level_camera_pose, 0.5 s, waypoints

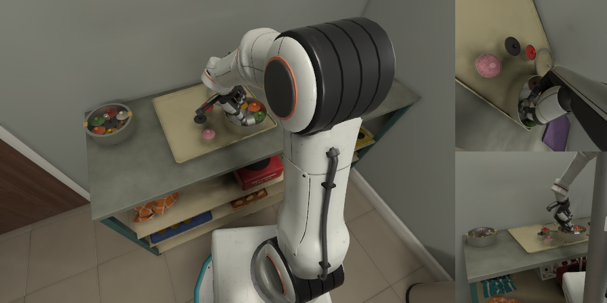R 52 634 607, 54 84 -5, -36 29 89, 5, tips 22 47 176, 22 85 178, 9 62 106, -15 57 94, -30 55 85. Camera 716, 0 82 57, 100 0 0
R513659402554584495464529589005t500500500i500500500m500500500r500500500l500500500

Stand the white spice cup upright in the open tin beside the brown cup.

R514668403554584494466529589005l501500499
